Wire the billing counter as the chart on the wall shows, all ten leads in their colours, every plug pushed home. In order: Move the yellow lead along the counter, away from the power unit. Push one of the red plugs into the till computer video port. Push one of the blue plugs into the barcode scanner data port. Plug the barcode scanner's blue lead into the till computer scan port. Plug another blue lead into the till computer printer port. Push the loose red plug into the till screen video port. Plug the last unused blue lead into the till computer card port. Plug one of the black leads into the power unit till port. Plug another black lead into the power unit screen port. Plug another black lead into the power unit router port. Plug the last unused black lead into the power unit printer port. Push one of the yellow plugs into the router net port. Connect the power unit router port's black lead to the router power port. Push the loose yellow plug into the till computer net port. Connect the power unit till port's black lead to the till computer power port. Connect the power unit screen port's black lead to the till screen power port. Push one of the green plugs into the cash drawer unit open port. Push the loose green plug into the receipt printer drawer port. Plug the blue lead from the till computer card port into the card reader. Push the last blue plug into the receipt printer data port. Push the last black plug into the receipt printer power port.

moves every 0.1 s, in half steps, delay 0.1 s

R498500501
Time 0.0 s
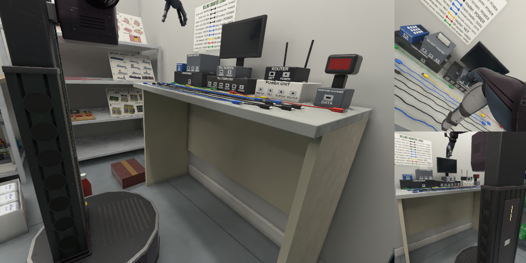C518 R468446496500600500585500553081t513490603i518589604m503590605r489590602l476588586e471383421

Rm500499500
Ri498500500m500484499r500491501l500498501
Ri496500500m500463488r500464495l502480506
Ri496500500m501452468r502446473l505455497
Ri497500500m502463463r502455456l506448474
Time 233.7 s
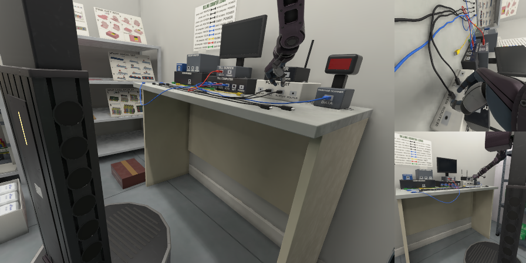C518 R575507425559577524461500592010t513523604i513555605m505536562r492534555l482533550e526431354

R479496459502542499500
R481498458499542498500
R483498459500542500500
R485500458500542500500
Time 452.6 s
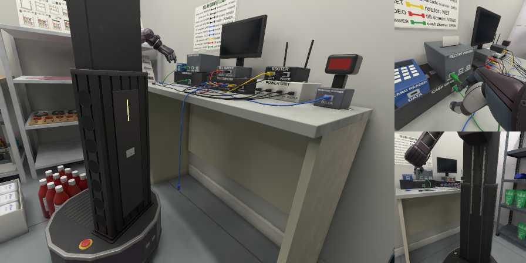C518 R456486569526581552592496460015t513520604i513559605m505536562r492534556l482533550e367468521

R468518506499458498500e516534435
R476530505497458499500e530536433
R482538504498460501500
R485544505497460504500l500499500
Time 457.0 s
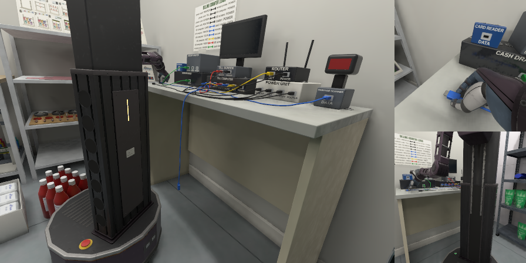C518 R437520579466585540576500565006t513525605i513550605m505537562r492534555l482533550e390482497

R497496499t500509498i501494498m500500497l501500498
R497488499m500500497r500500498l500500498
R496478502500504500500i501493498r500500498l500500498
R493468508500512500500t501508498m500500497r500500498l500500498
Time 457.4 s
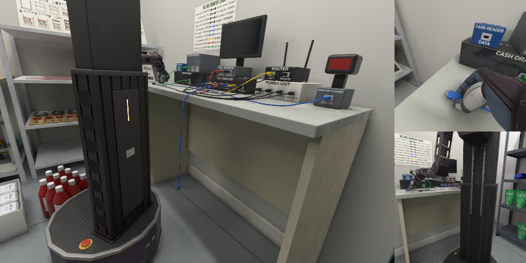C518 R437520579466585540576500565006t513526604i513551605m505537558r492534553l483533547e389482497

R487466515500522500500
R482470522500532500500i501491497m500500498r500500498l500501498
R479474525500538500500t501509498m500500498r500500498
R478476528500540500500
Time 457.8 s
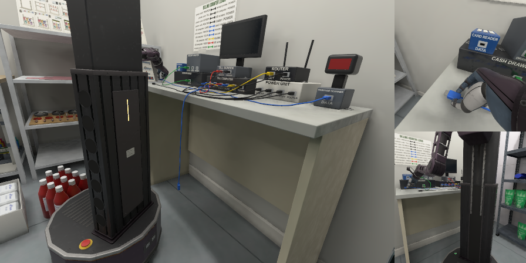C518 R436514582471585544584500554006t513526604i513551606m505537556r492534550l482533545e382480502

R478474528499542498500t501511497i502489497m500501498r500501498l500501499
R478476528499542498500t501513496i502488496
R479476525500542500500t502514495i503486495
R484476523500542500500t502516495i502484494r499501499l500501499
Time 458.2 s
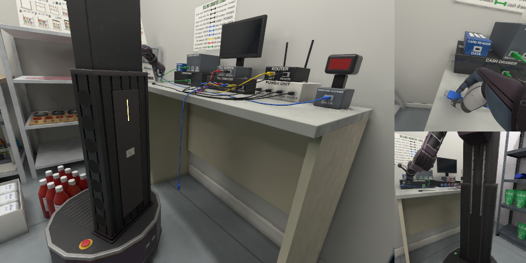C518 R432509588484585550596500529006t513526605i513551606m505538553r492534548l482534543e366471514

R495474513500542500500t503517494i503482493e443418577
R508472503499542498500
R518472496499542498500r500501499
R523472493500540500500
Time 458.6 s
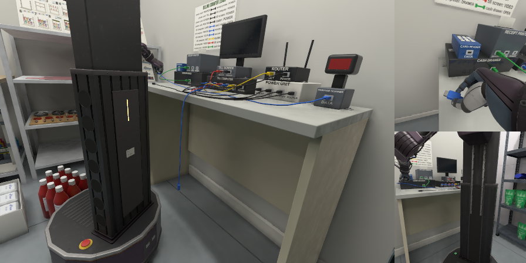C518 R432505591499585553600500501005t513527604i515551606m505538553r491535547l482535543e355457527

R526472490500540500500
R526470490500542500500
R526470490500542500500t505517494e517406569
R525472493500542500500e520436548
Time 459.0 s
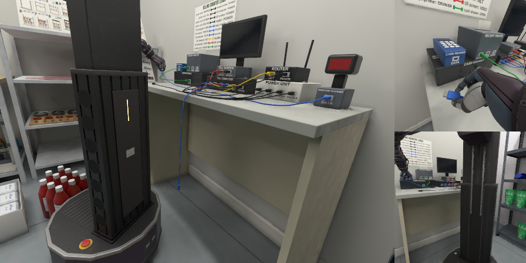C518 R438498589515585551595500470005t512527604i517551606m505538553r491536547l482535542e354435544

R527472492500542500500t505514495i499485493m500500499e520478524
R528472489499542498500t504509497i498490496e519510509
R531472490499542498500t503507498i498492497
R533478491499542498500i500493498
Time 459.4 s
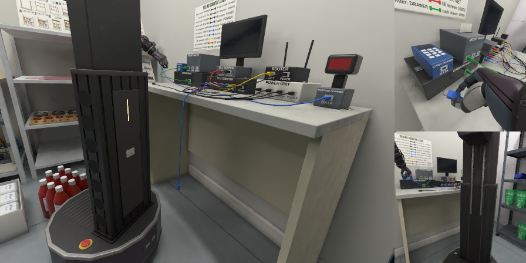C518 R443494588527585546585501448005t514526604i514551605m505538553r491536547l482535542e356433547

R535484495500542500500m500500501r500500501
R539490497500540500500l500500501
R538494502500532500500
R537502509500522500500
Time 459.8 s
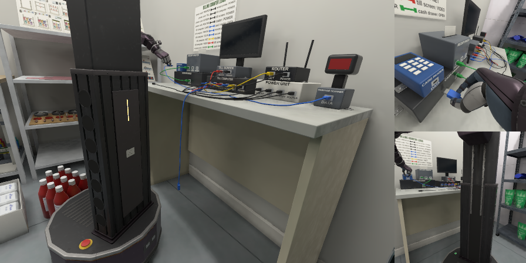C518 R450491587539585536568500426006t515526604i513551605m505538553r492536547l482535543e363437550

R530508512500512500500
R523510511
R514508507t500507498i501492497
R506504504
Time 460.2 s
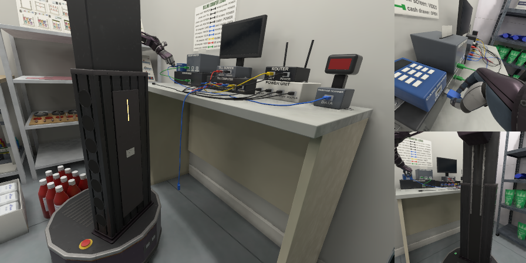C518 R456492589543585531559499419006t515526604i513551605m505538553r492536548l481535543e372439552

hold
hold
hold
hold
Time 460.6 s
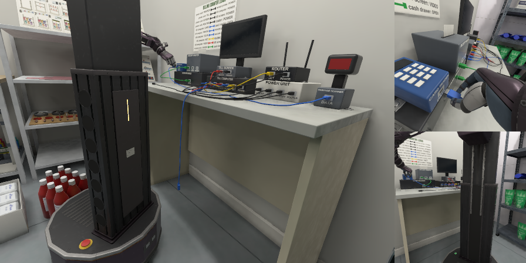C518 R457493590543585531560500420006t515526604i513551605m505538553r492536548l481535543e374439552

hold
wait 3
Rt499507498
hold
hold
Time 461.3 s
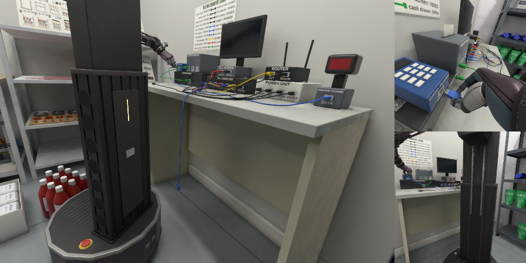C518 R457493590543585531560500420006t514526604i513551605m505538553r492536548l481535543e374439552

hold
hold
R504498500494496505500
R510498502488490508500
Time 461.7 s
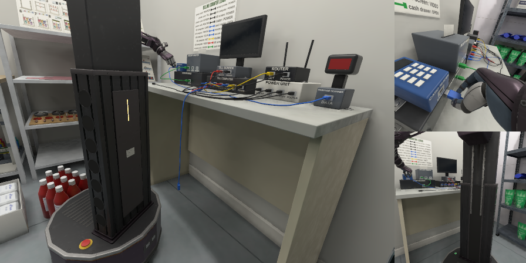C518 R458493590542586531560499420006t513526604i513551605m505538553r492536548l481535543e374439553

R510498502489492505500
R510498502
R508498503
R507498506500504500500
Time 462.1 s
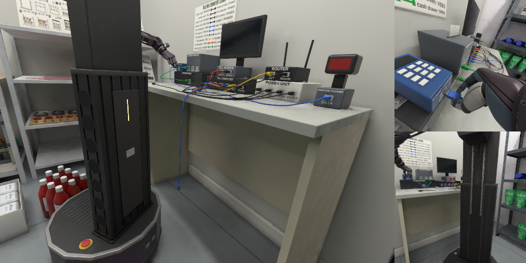C518 R459493591539588528563497422006t513526604i513551605m505538553r492536548l481535543e376438554

R507498506500508500500e524494509
R504498505500508500500
R504498503500506500500t503508498i501490497
R504500503500504500500t504510498i502488497
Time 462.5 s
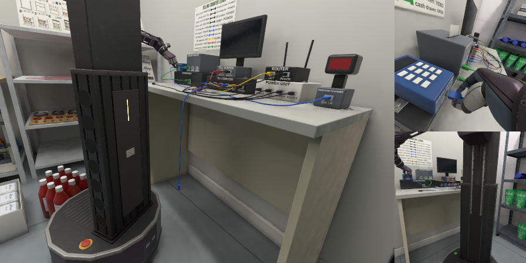C518 R460493592540588526560497420006t512526604i513552605m505538553r492536548l481535543e380438555

R504500503t504511497i502487496r500500499
Rt505513496i503485495l500500499
Rt505514495i503482493
Rt505516495i503481493m500500499
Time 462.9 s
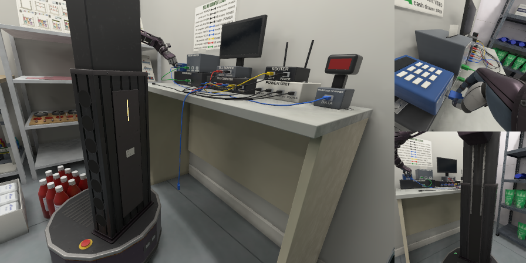C518 R460493592540588525558496419005t512528604i513552606m505538553r492536547l481535543e381438555

Rt505515495
R503498501502500499500
hold
hold
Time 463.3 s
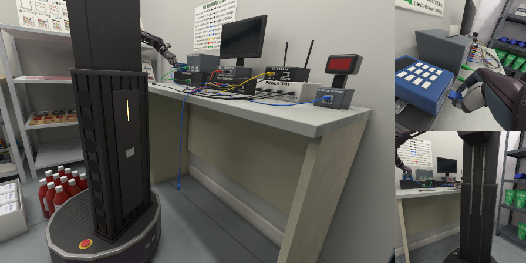C518 R460493592540588525558497419005t512527604i513551606m505538552r492536547l481535542e381438555

hold
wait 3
R503500501
Rt506519493i504478491
R504500505500504500500t506521492i505476489
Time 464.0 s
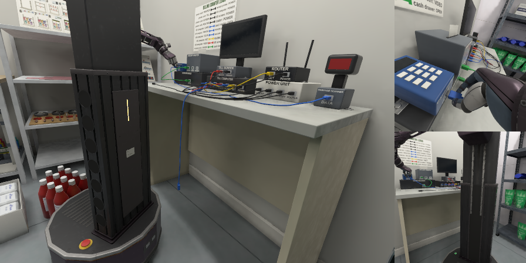C518 R460493592540588525558497419005t512527604i513551606m505538552r492536547l481535542e381438555

R506500508500508500500
R509500514502510499500
R513500514502510499500
R515500513
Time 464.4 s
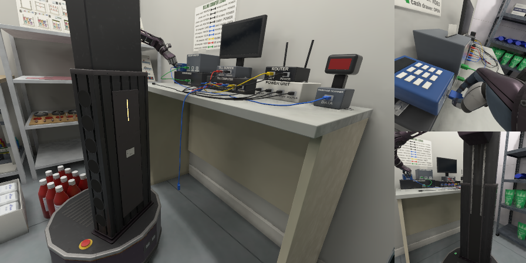C518 R461493593541588523554497416004t512528604i513551606m505538552r492536547l481535542e385438556

R515500513500504500500
R514502511
hold
Rt505520492
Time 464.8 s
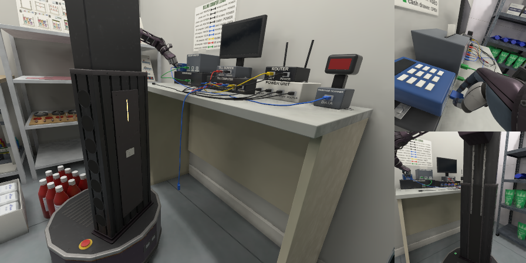C518 R461493594542588521551496414004t511529604i513552606m505538552r492536547l481535542e388438556

hold
hold
R507500506502500499500
hold
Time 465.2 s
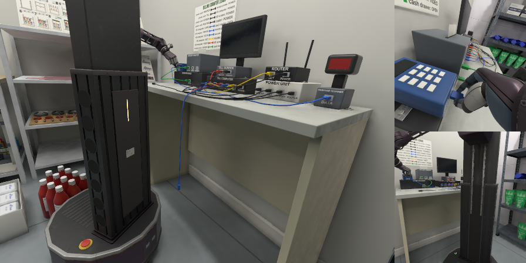C518 R462493594542588521551496414003t509529603i513552606m505538552r492536547l481535542e388438556

hold
hold
Rt504511496i502486495
Rt500501500i500499500
Rt500498500i500502500
